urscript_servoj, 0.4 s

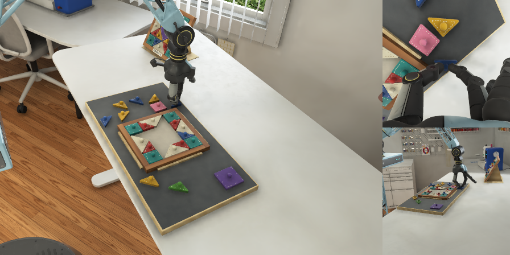R joints -21 50 -11 96 20 32 -46, 758 173 57, 5 5 -100, 72 69 7, 8, tips 0 -17 176, 30 125 156, 0 14 179, -30 120 161. Torso joints 622. Base. Camera 229 -751 822, 42 63 -65, 87 -49 8
servoj([-0.3706, 0.8797, -0.1965, 1.6780, 0.3499, 0.5606, -0.8082])
rq_move(241)
set_thumb([0.000, -0.017, 0.176])
set_index([0.030, 0.125, 0.156])
set_middle([0.000, 0.014, 0.179])
set_ring([-0.030, 0.120, 0.161])
set_torso([0.622])
set_base([0.000, 0.000, 0.0000])

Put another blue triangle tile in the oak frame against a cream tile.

servoj([-0.3720, 0.8694, -0.1971, 1.6835, 0.3483, 0.5632, -0.8066])
rq_move(255)
set_thumb([0.000, -0.015, 0.175])
set_index([0.030, 0.117, 0.163])
set_middle([0.000, 0.009, 0.177])
set_ring([-0.030, 0.118, 0.162])
set_base([0.000, 0.000, 0.0002])
